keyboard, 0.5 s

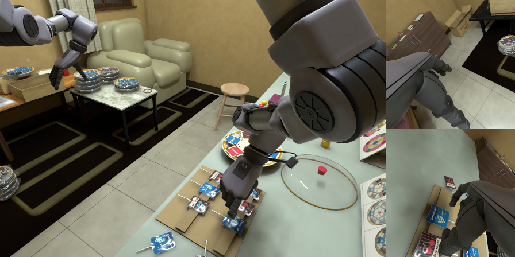R 134 509 415, -1 100 7, -69 4 -72, 30, tips 16 15 108, 24 77 110, 5 43 74, -11 40 66, -27 38 60. L -495 362 913, 2 100 8, 85 -6 53, 96, tips 15 12 123, 26 -105 124, 5 -106 125, -16 -106 122, -40 -102 103. Base. Camera 572, 1 54 84, 100 -3 0

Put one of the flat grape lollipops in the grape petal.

R> a11 f12 s13 k5 l2 x1
